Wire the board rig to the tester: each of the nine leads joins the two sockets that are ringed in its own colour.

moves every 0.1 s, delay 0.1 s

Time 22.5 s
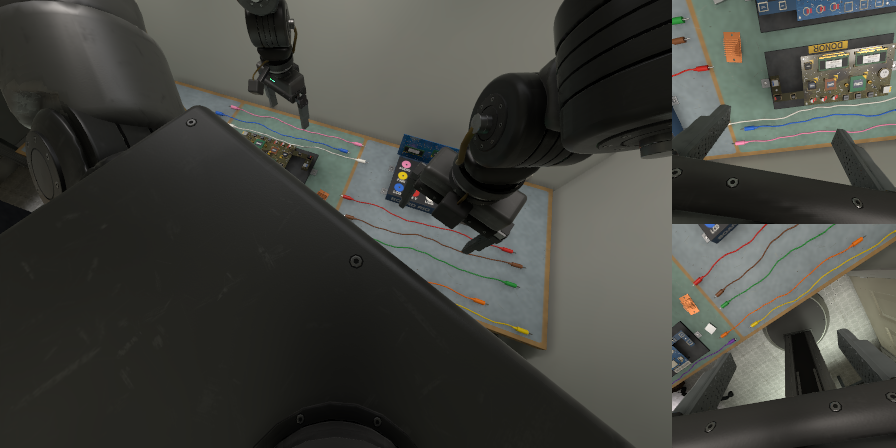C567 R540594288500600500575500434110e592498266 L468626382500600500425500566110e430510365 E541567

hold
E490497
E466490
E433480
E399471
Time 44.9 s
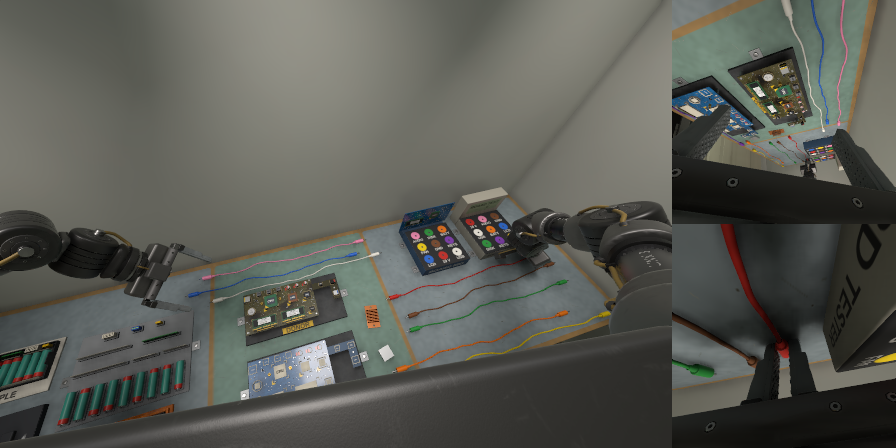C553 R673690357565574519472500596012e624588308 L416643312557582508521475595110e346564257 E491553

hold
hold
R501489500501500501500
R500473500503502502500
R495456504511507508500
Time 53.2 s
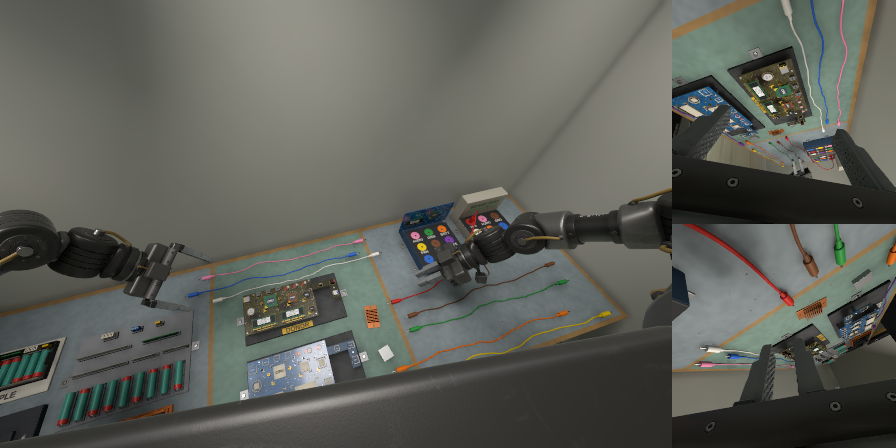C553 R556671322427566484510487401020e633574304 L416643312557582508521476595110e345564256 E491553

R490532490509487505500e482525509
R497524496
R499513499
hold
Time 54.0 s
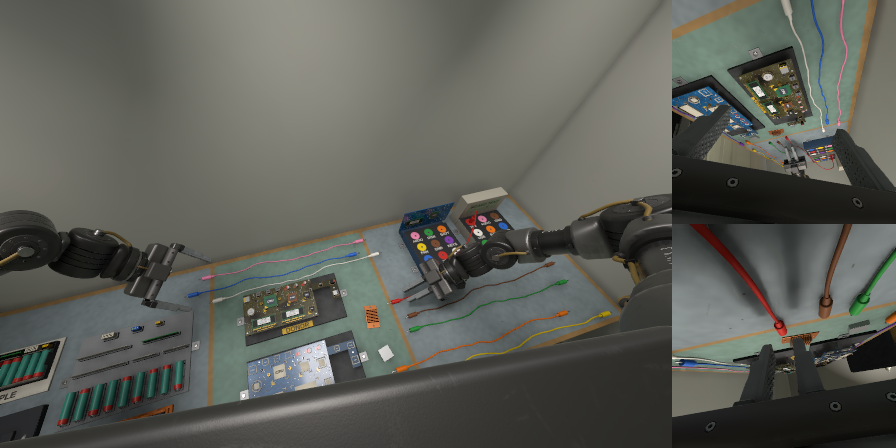C553 R552683319426564479527500404020e627582307 L416643312557582508521476595110e345564256 E491553

R486516497
R486516496
R490514497
R495510499
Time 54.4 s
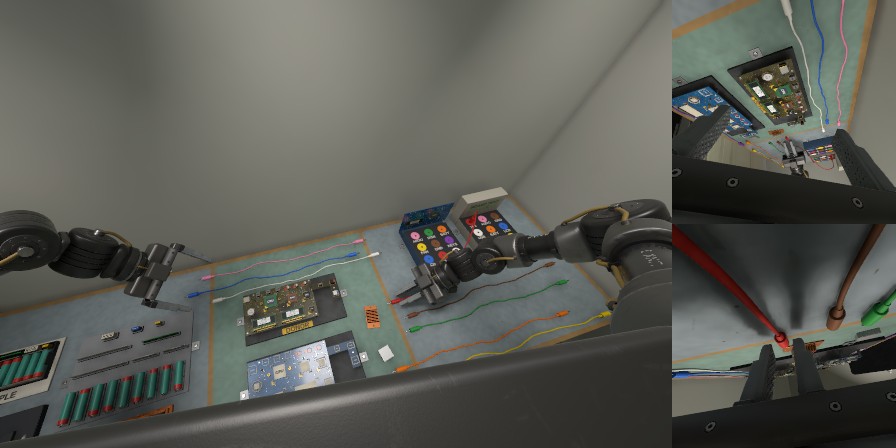C553 R547689317426564479527500404020e623588308 L416643312557582508521476595110e345564256 E491553

R498506499
hold
hold
R500500500500500500479
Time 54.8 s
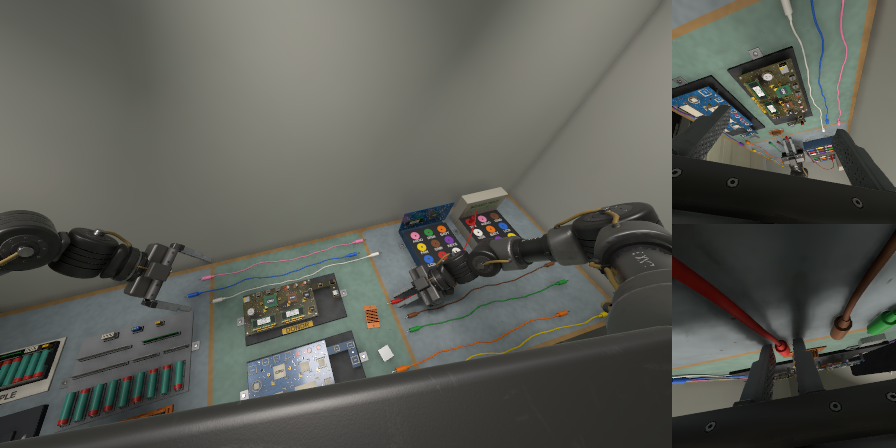C553 R546690317426564479527500404021e622589309 L416643312557582508521476595110e345564256 E491553

hold
hold
hold
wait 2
R500486500
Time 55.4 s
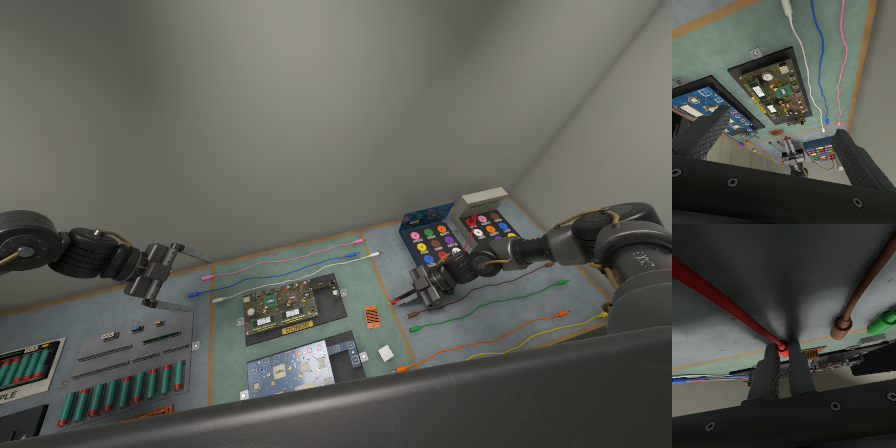C553 R546690317426564479527500404011e622589309 L416643312557582508521476595110e345564256 E491553

R501469501499502499500
R503452503491511496500
R506445505481521493500
R511447509472531491500
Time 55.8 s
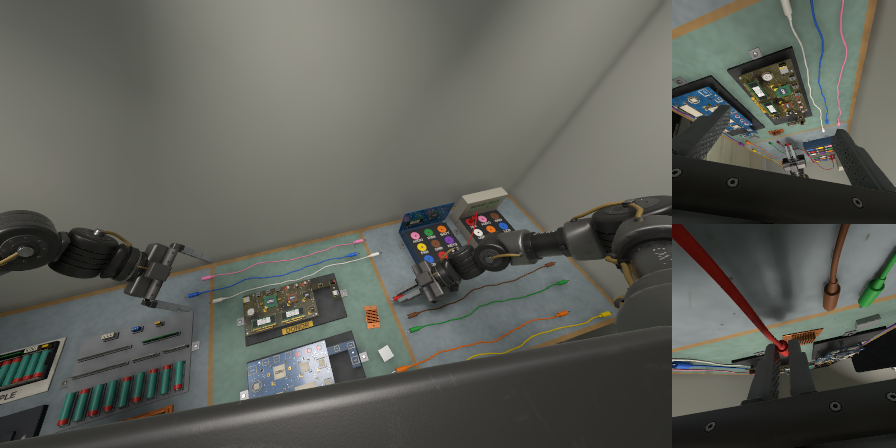C553 R547678318427565481518492402011e631578305 L416643312557582508521476595110e345564256 E491553

R515456512468536490500
R518466515466540490500e520478483
R519473517465541491500e517480484
R521478518465542492500e514486485
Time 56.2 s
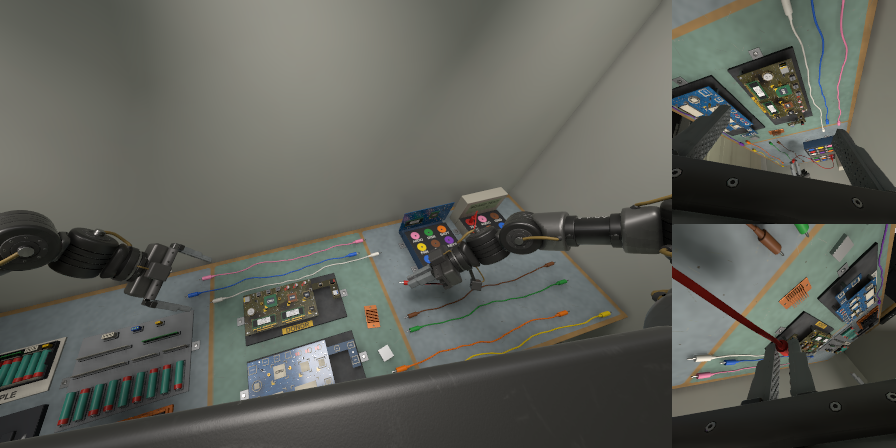C553 R553661323428568489469453417011e639569299 L416643312557582508521476595110e345564256 E491553

R522482519466542493500e512488486
R524486520466542494500
R525489521466543496500
R525491522467543497500
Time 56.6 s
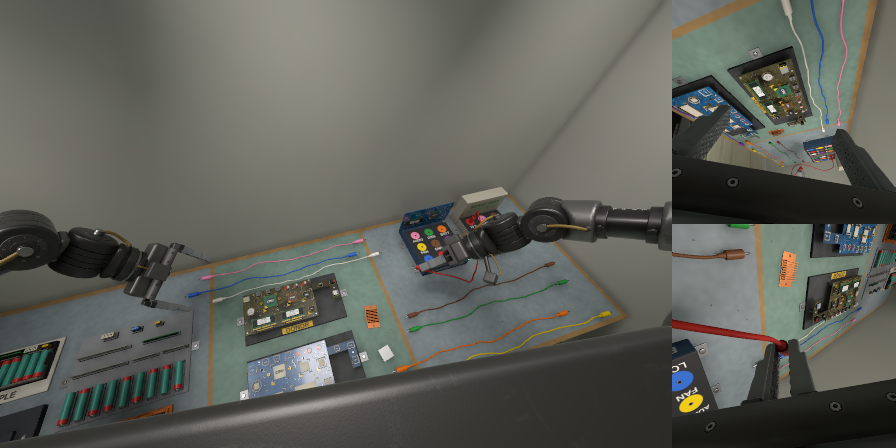C553 R562654330430571496432432473011e643565293 L416643312557582508521476595110e345564256 E491553

R525493522467544497500
R526495522467544498500
R526497521468544500500
R526499521468544501500
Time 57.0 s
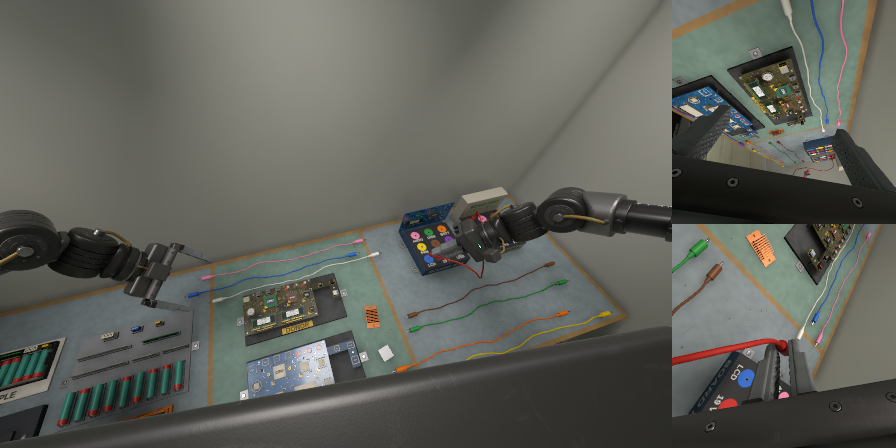C553 R572652339433574505435438544011e646564289 L416643312557582508521476595110e345564256 E491553

R525501521469544502500
R525504521469544503500e501499498
R524508520470545504500e500501500
R523514520470546505500
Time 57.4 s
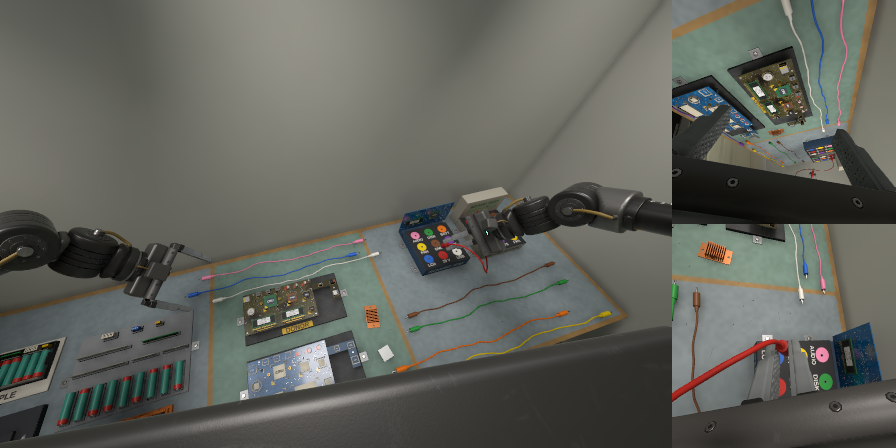C553 R581652347435575513479466592011e646564288 L416643312557582508521476595110e345564256 E491553

R521521518472543506500
R516530513480531505500
R510535508489518503500
R505534504
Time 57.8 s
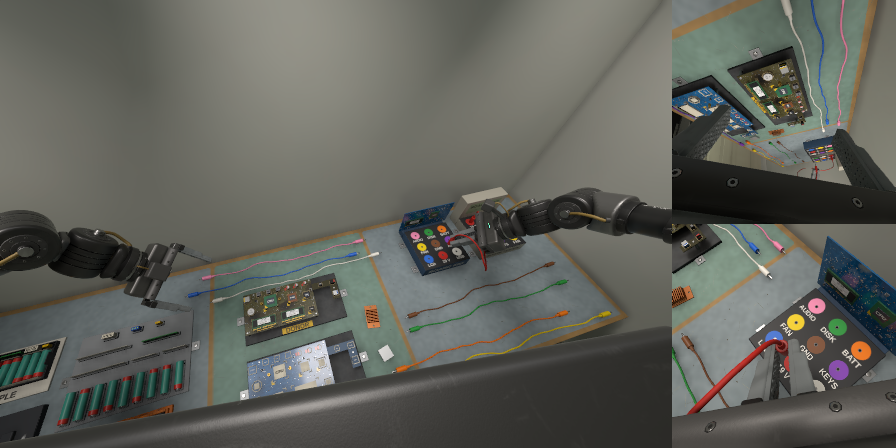C553 R589662353438576519528498596011e644570291 L416643312557582508521476595110e345564256 E491553

R502527501499502500500
R500516500
hold
hold
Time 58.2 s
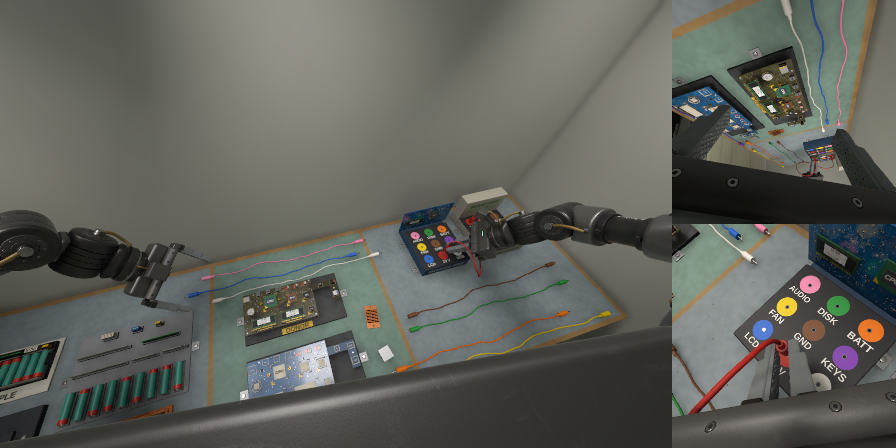C553 R590671353439576520531500595011e642574292 L416643312557582508521476595110e345564256 E491553

hold
hold
R500501500
R500504500
R500506500
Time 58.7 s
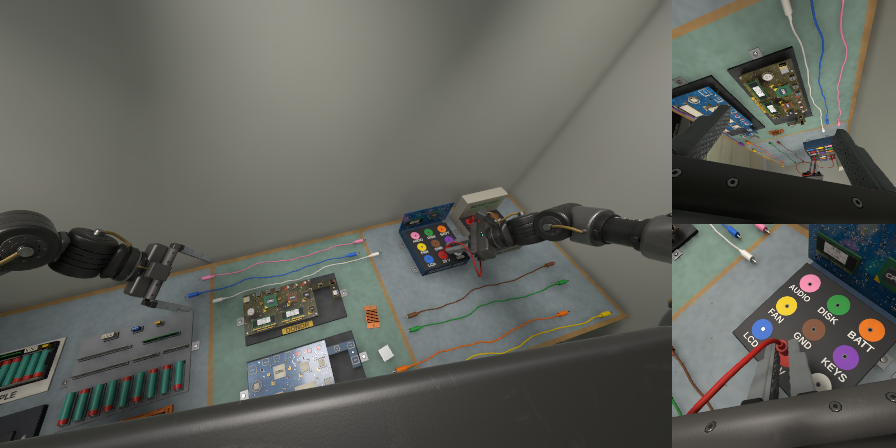C553 R590671353439576520531500595011e642574293 L416643312557582508521476595110e345564256 E491553

R500507500
R500507500
R500508500
R500510500
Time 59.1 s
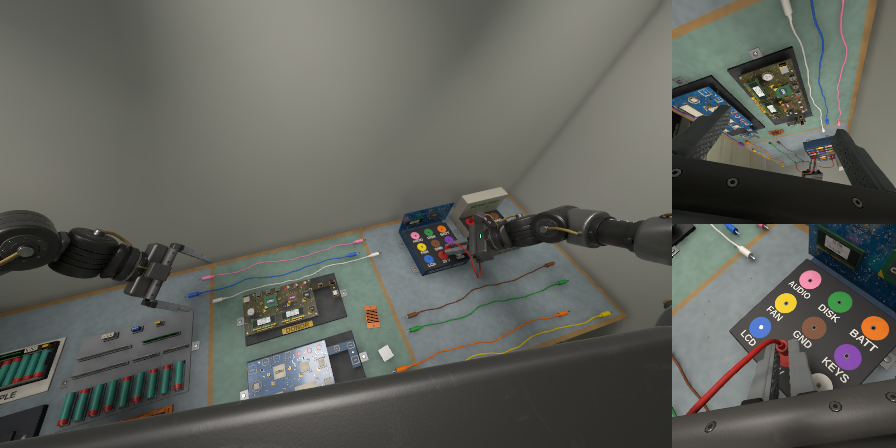C553 R589674353439576520531500595011e641576293 L416643312557582508521476595110e345564256 E491553

R500512500
R500516500
R500514500
R500513500
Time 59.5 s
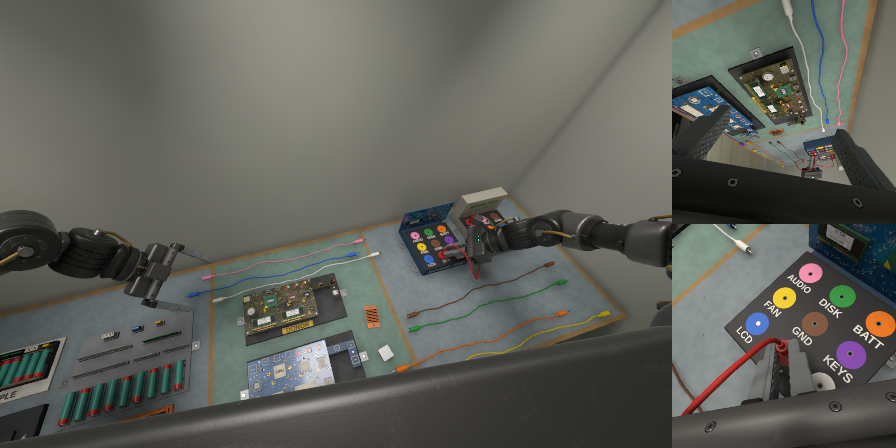C553 R590678354438576520531500595011e639579295 L416643312557582509521475595110e346564257 E491553

R500511500
R500507500
R500502500
R500500500
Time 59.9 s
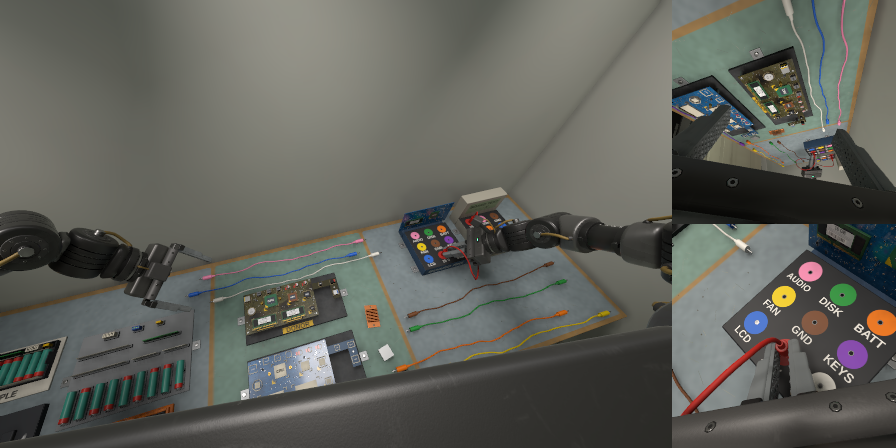C553 R590678354438576521531499595011e640579295 L416643312557582509521475595110e346565257 E491553

R500499500
hold
R500499500500501499500
hold
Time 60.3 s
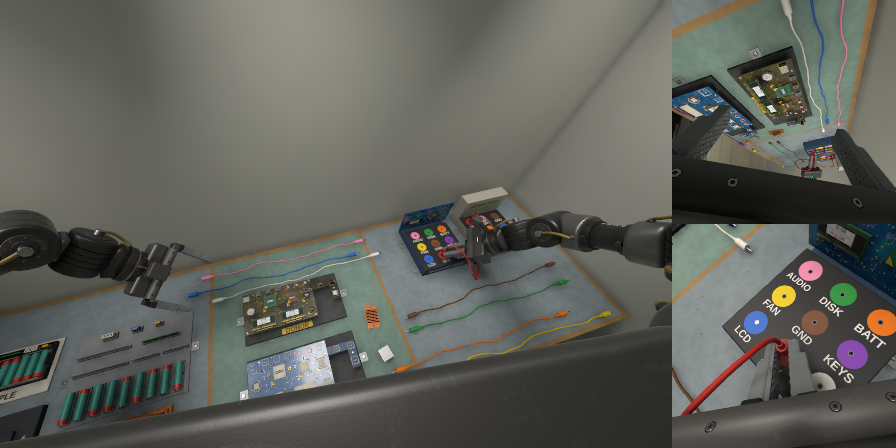C553 R590678353439576520531500595011e639578294 L416643312557582508521476595110e345564256 E491553

hold
R500499500500500500510
R500499500500500500507
hold
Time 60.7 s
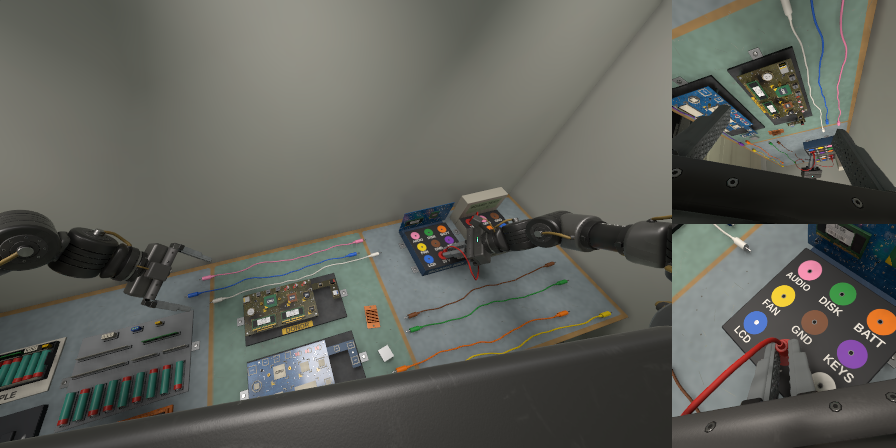C553 R589678353439577520532500595015e640578294 L416643312557582508521476595110e345564256 E491553

hold
R500499499
R502497499
R505494498
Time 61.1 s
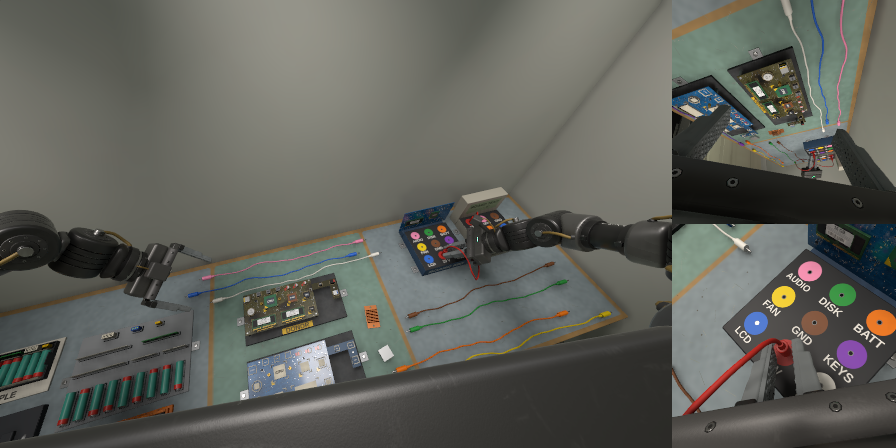C553 R590677353439577521532500595018e640578294 L416643312557582508521476595110e345564256 E491553

R508490497
R509485496
R509470497500499500500e511478492
R508454497502496500500
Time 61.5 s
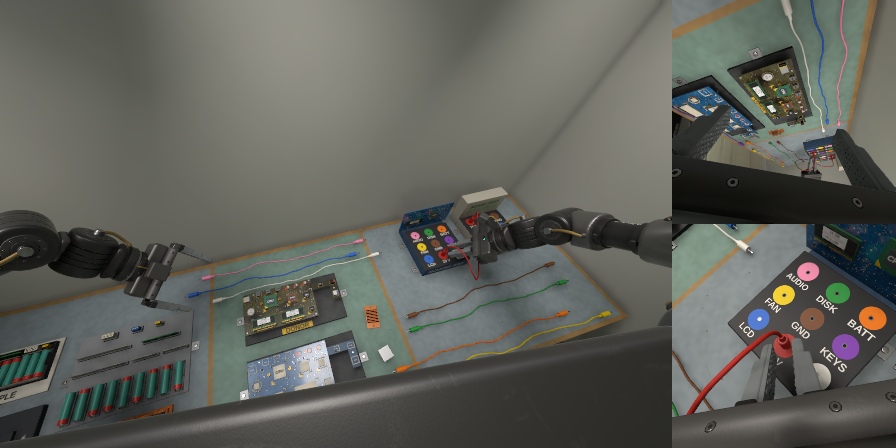C553 R593671352439577520531500595018e643573291 L416643312557582508521476595110e345564256 E491553

R506442495509485498500
R503440492516473497500
R499447490523463496500
R495460488527458496500
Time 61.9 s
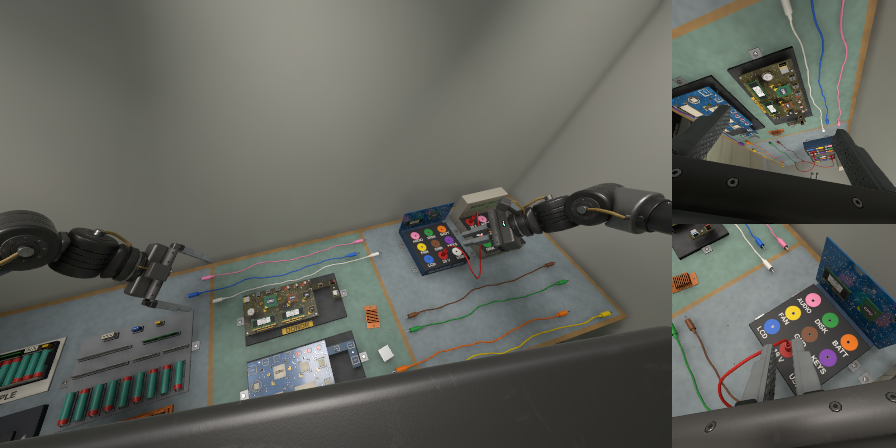C553 R595649350437576516502481598018e648562285 L416643312557582508521476595110e345564257 E491553

R491474486529456497500
R488483485530456499500
R485491482530456500500
R484495480531457501500
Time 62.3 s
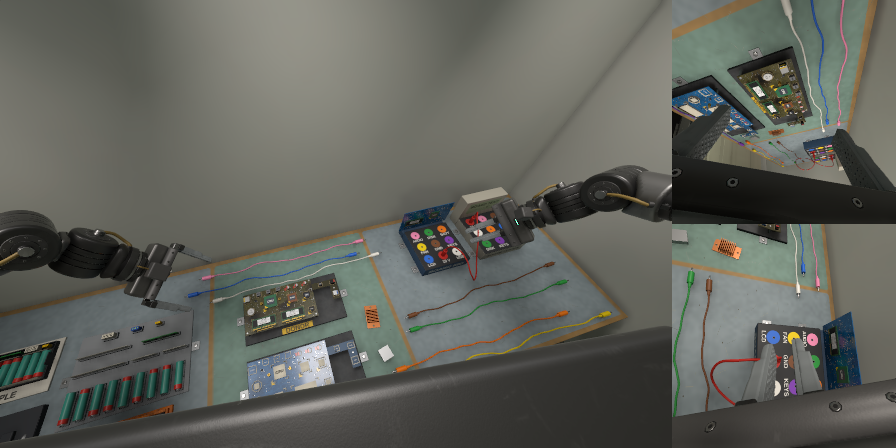C553 R590641344432573507450447568018e649559283 L416643312557582508521476595110e345564256 E491553

R482500479532457502500
R481503478533457503500
R480507477533458504500e498498505
R480510476533459505500e498501506
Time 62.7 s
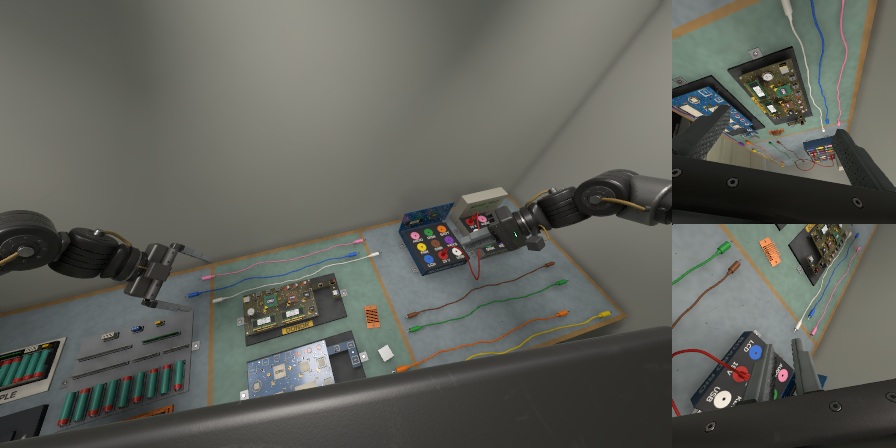C553 R583642335428570498430428505018e649559284 L416643312557582508521476595110e345564256 E491553

R480513475534459507500e497503506
R480515473534460508500
R480518473534460509500
R481522473534461510500
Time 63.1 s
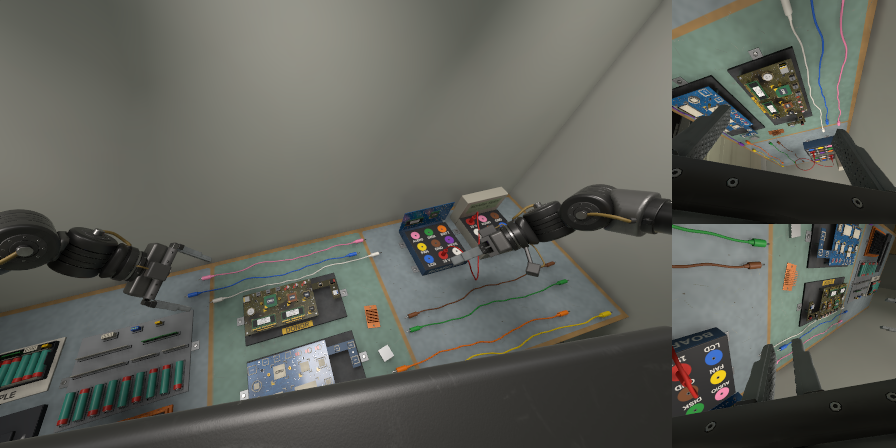C553 R575647325425566489453436440018e648560286 L416643312557582508521476595110e345564256 E491553

R481526473535461512500
R482529473536462513500
R484535474536463514500
R486542475535465514500
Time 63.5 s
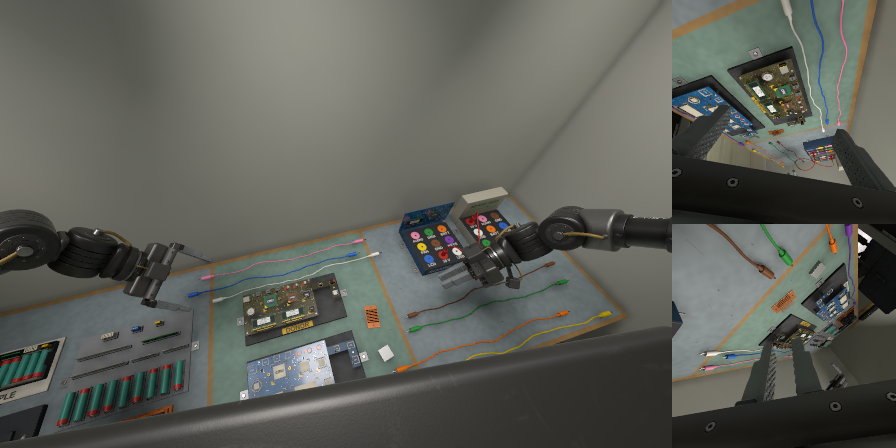C553 R568659315423560479503471404018e644566292 L416643312557582508521476595110e345564256 E491553

R489548480527473512500
R492549486518483508500
R496543492509491504500
R498533497
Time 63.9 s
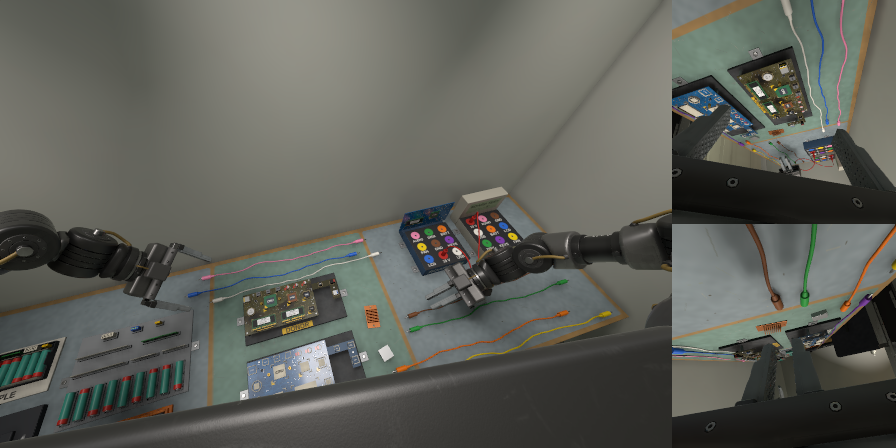C553 R565677309422557474531499405018e637578298 L416643312557582508521476595110e345564256 E491553

R499519500
R500508500
hold
hold
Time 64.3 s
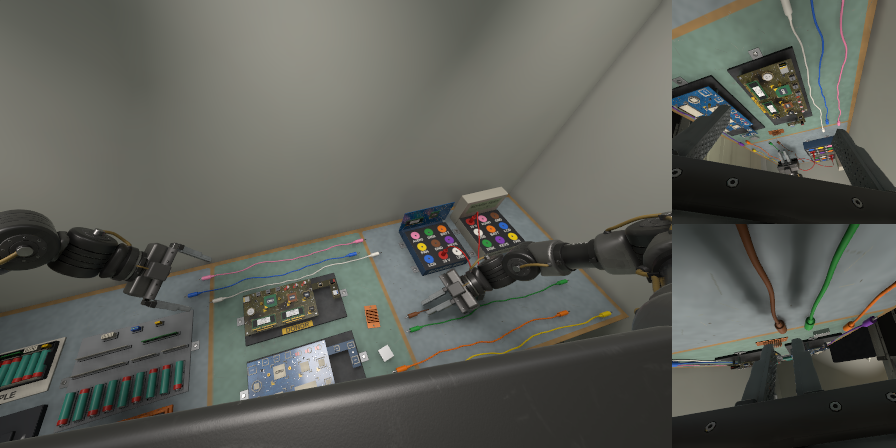C553 R565682309422557474532500405018e634582299 L416643312557582508521476595110e345564256 E491553

hold
R493506498
R486512496
R482516494
R484515495
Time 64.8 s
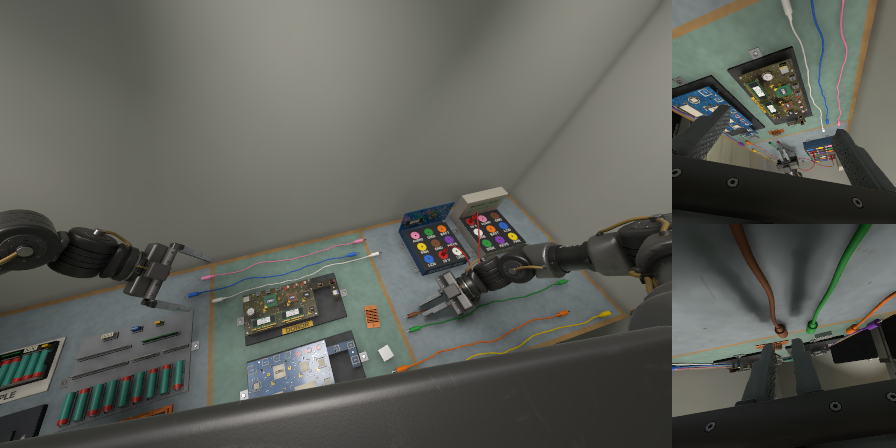C553 R560685308422557474532500405018e632585300 L416643312557582508521476595110e345564256 E491553

R489513496
R495511498
hold
hold
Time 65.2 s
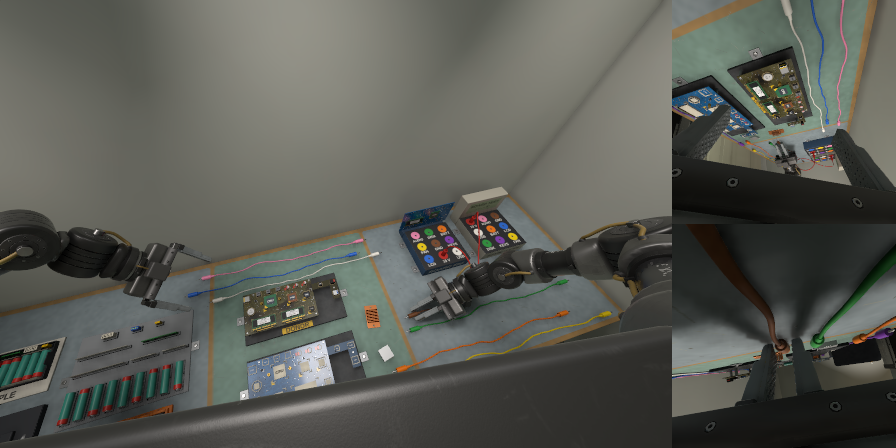C553 R557690307422557474532500405018e629589301 L416643312557582508521476595110e345564256 E491553

hold
R500501500500500500482
hold
hold
hold
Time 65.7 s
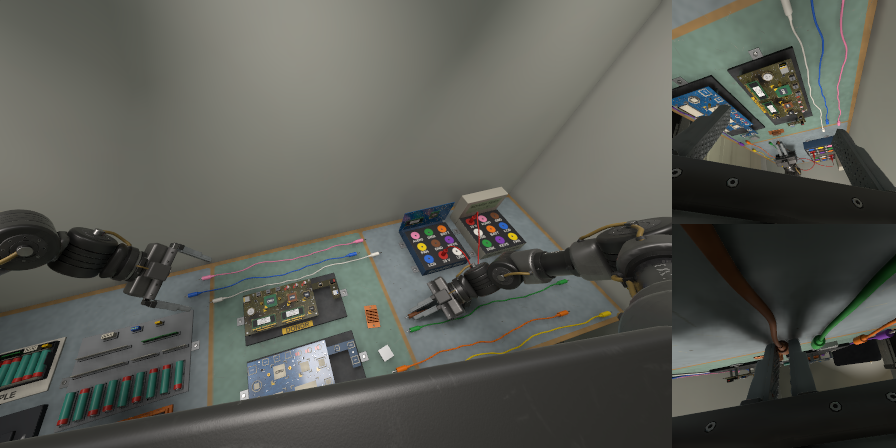C553 R557690307422557474532500405011e629589301 L416643312557582508521476595110e345564256 E491553

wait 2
R500485499e506486501
R500469500501500499500
R500451502502500498500
R502442503504500496500
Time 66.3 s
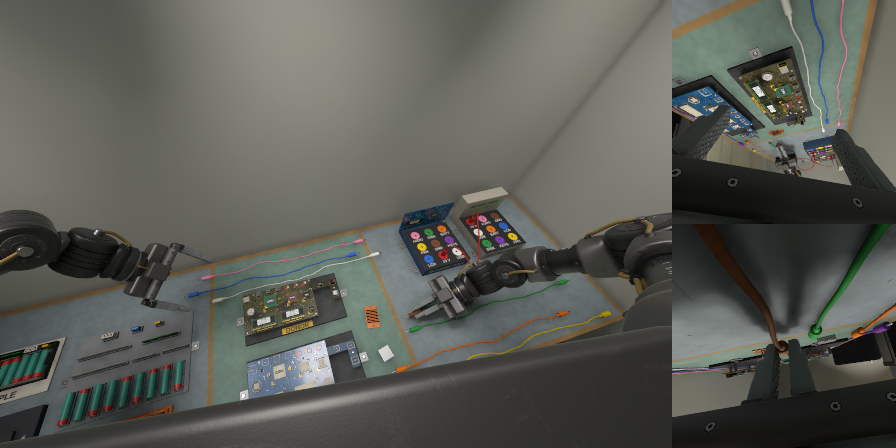C553 R557683307423558475532500405011e634581300 L416643312557582508521476595110e345564256 E491553

R504436507508499493500
R506434512513498489500
R509439519517497484500
R512444526519496481500
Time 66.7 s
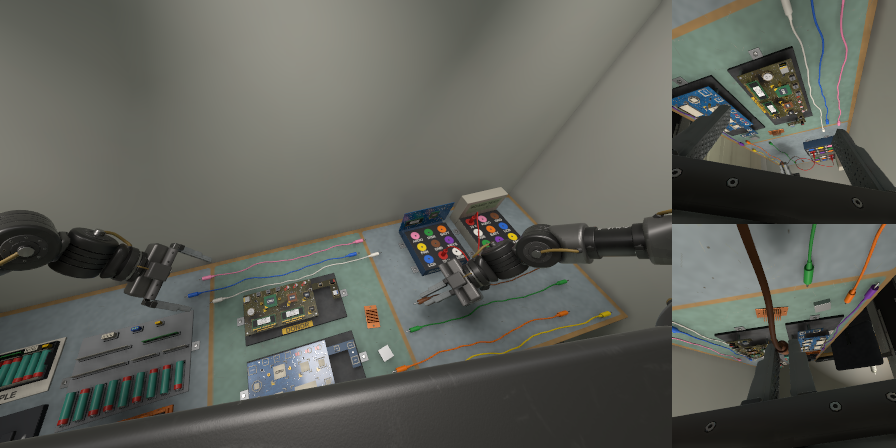C553 R559658310430569482533509406011e644563293 L416643312557582508521476595110e345564256 E491553

R515454532520495478500
R517463537520495477500e497472509
R518472541520495476500e490474519
R519478543519494475500
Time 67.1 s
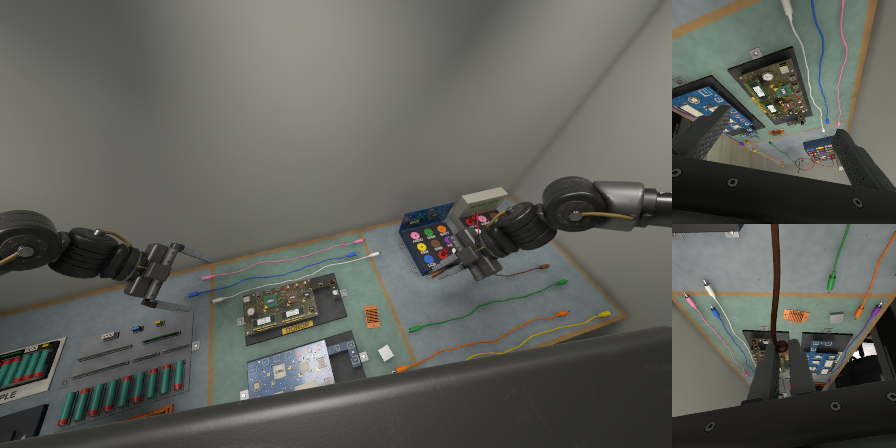C553 R565641322454589500543522413011e644552294 L416643312557582508521476595110e345564257 E491553

R520484544518494474500
R521489544517494474500
R521494545516493473500
R520499545514493472500e459485544
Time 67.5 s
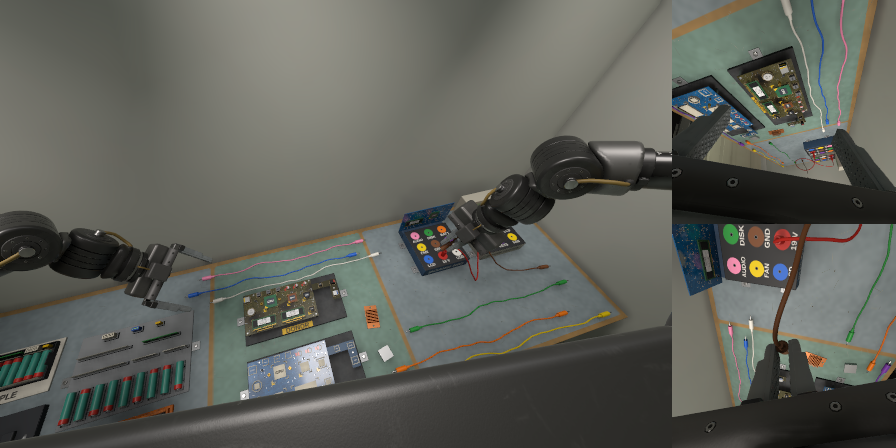C553 R573636339484597520558525423011e636546306 L416644312557582508521476595110e345565256 E491553

R520506545513494471500e453491546
R520514543512494471500e449500545
R518527540511494471500e444512544
R516540536510495473500
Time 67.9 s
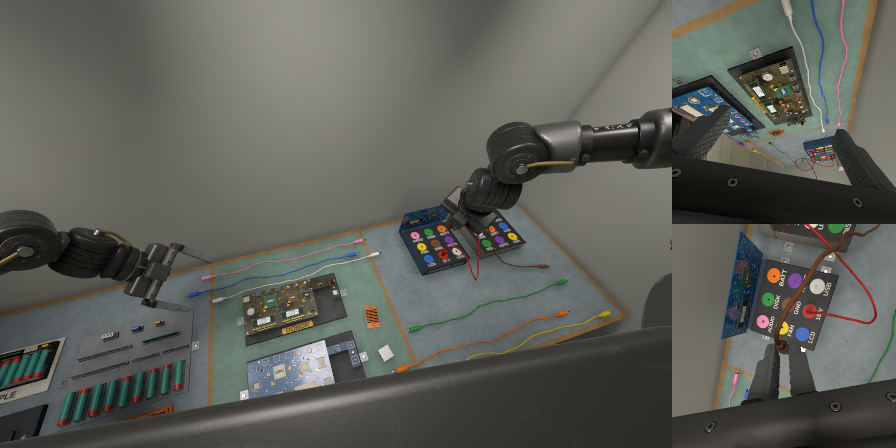C553 R581638355517592535572513432011e618544322 L416643312557582508521476595110e346564256 E491553

R512553526507497480500
R508560516504498488500
R504557507
R502549502501499498500
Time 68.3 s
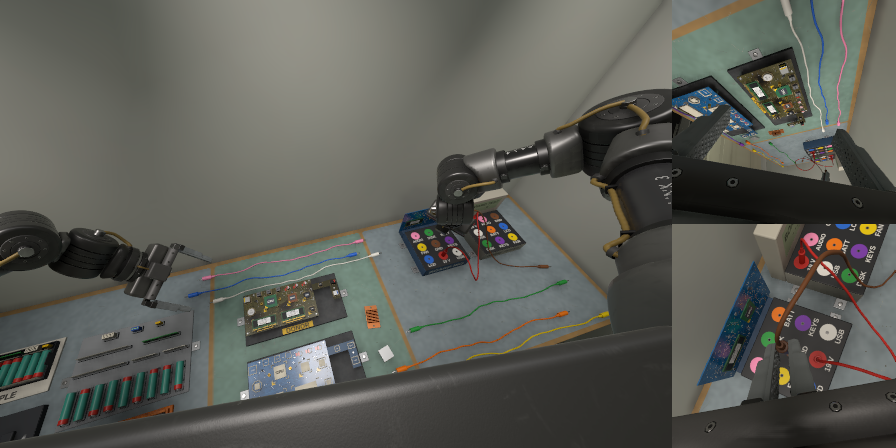C553 R586658364537582544576500435011e604559330 L416644312557582508521476595110e346564256 E491553

R500539500
R500531499500500500500
R499518500
R499508500
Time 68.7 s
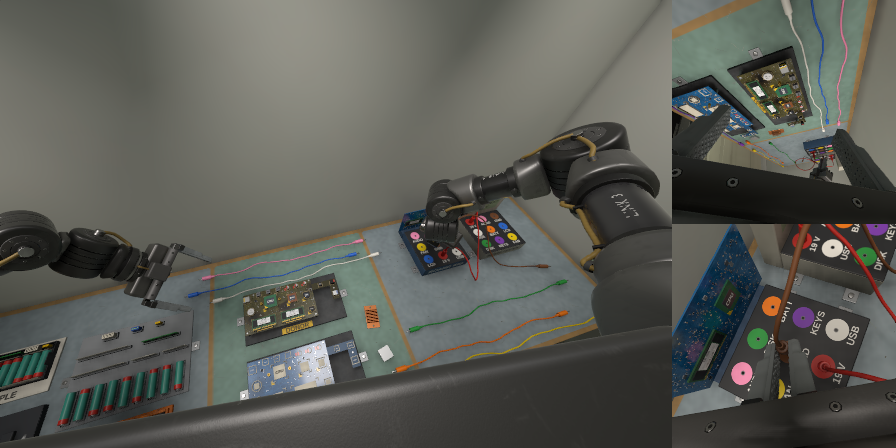C553 R586672365537582544576500435011e601568330 L416643312557582508521476595110e345565256 E491553

hold
hold
hold
R501502499
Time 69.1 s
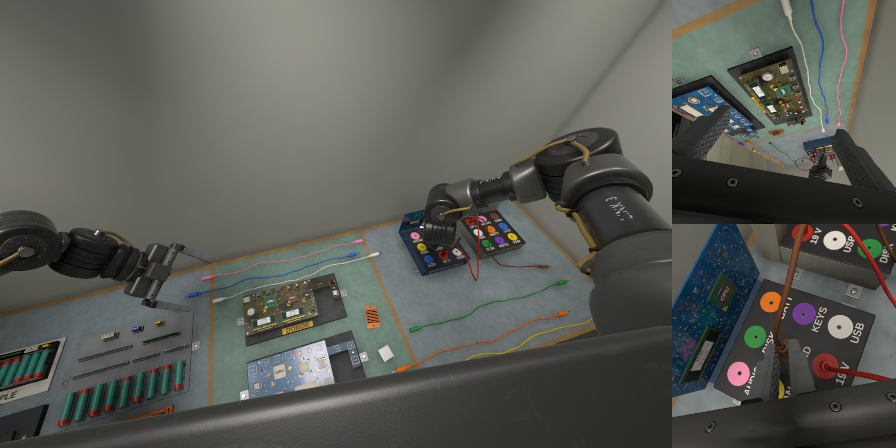C553 R586673365537582544576500435011e601568330 L416643312557582508521476595110e345565256 E491553

R502504499
R502506500
R500507500
R500509500
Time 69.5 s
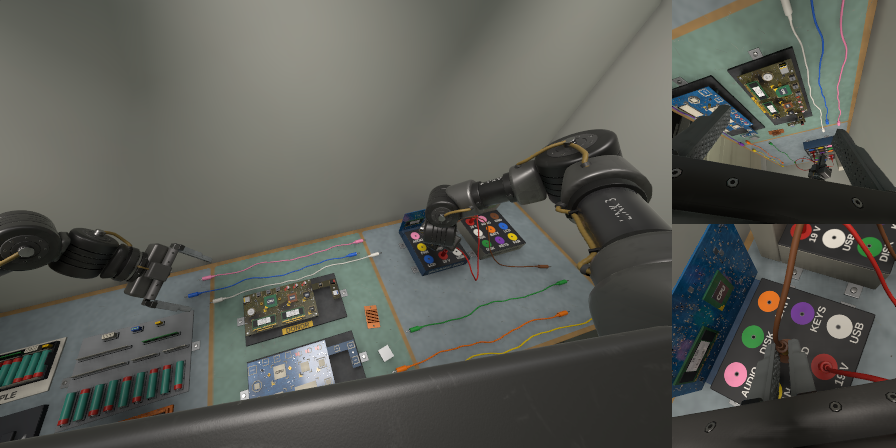C553 R586674365537582544576500435011e601570330 L416643312557582508521476595110e345564256 E491553

R500512499
R500513500
R501512500
R501511500
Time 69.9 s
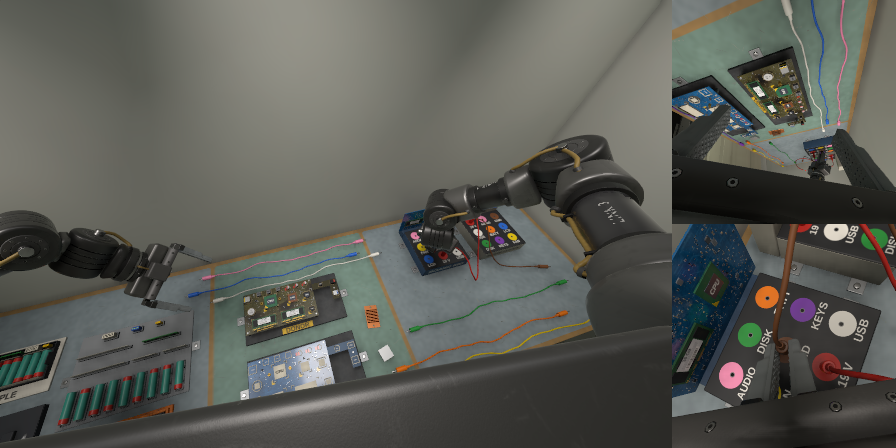C553 R586678365538581545576500435011e600572330 L416643312557582509521475595110e346565257 E491553

R501509500
R501506500
R501503500
R501501500
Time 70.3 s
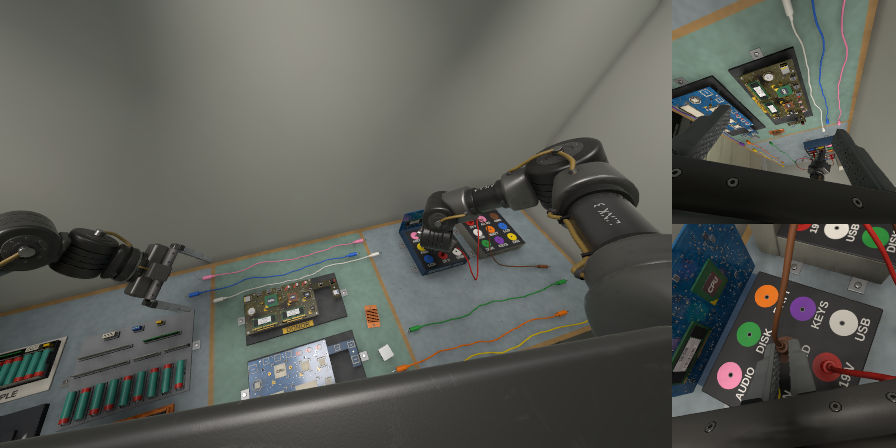C553 R586678365538581545576500435011e600573330 L416644312557582509521475595110e346565257 E491553

R501500500
R501499500
hold
hold
